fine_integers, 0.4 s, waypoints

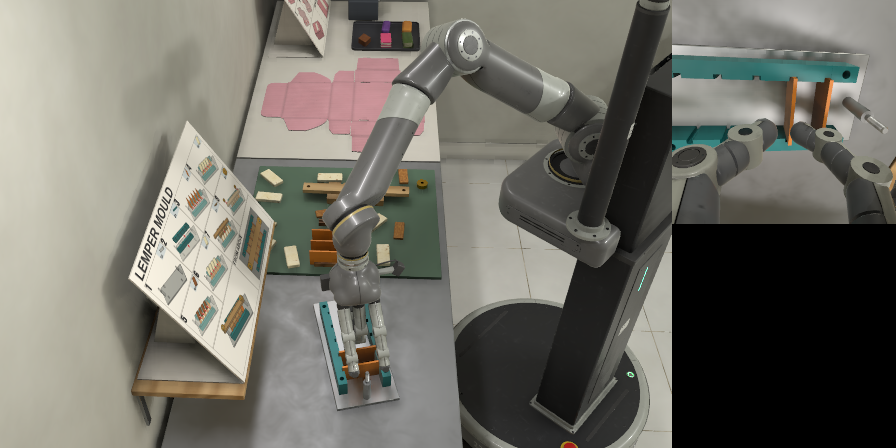R 175 615 104, -10 6 -99, -82 56 12, 11, tips 0 -18 176, 30 117 163, 0 16 179, -30 118 163. Base. Camera -472 1307 1269, 52 -52 -68, -72 -70 -2
17509,61468,10403,14407,-27158,-1598,1075,0,-1814,17625,3034,11740,16280,0,1591,17876,-3034,11806,16287,0,0,0

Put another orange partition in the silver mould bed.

29851,52617,14075,12874,-28041,-1438,1077,0,-1772,17622,3034,12406,15733,0,1583,17775,-3034,12440,15690,13,0,2
